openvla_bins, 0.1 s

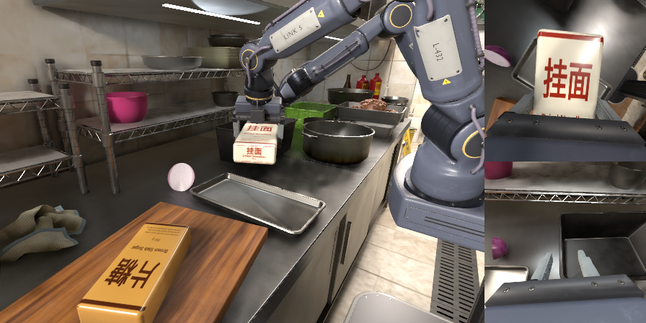R 45 -151 1016, -63 44 65, 53 -37 76, 50. L 43 -53 743, 3 82 58, 99 6 -13, 100. Camera 406, 2 -94 -35

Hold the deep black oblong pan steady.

127 129 128 128 128 128 115 128 128 128 128 128 128 192
